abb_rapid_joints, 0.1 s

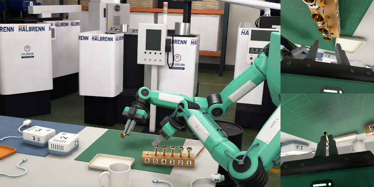R joints 39 14 -18 65 58 -75 -58, 759 -150 67, 28 63 -73, -92 40 -1, 8. L joints 37 25 -56 109 24 -73 44, 603 32 103, 56 -30 -77, 35 93 -11, 42. Torso joints 752. Base. Camera 528 1440 647, 11 -97 -24, -99 -12 3
T_ROB_R: MoveAbsJ [39.5,13.6,-18.1,65.4,57.7,-75.3,-57.6], vmax, fine, tool0;
T_ROB_R: g_MoveTo 7.7;
T_ROB_L: MoveAbsJ [36.9,25.1,-55.7,109.0,23.9,-73.3,43.8], vmax, fine, tool0;
T_ROB_L: g_MoveTo 42.4;
Set_torso [751.8];
Set_base [0.0,0.0,0.0];

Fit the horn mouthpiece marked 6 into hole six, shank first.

T_ROB_R: MoveAbsJ [36.9,12.8,-17.5,71.0,55.7,-76.4,-53.1], vmax, fine, tool0;
T_ROB_R: g_MoveTo 0.0;
T_ROB_L: MoveAbsJ [35.0,25.4,-51.2,108.7,29.4,-70.8,46.7], vmax, fine, tool0;
Set_base [0.0,-0.2,0.0];
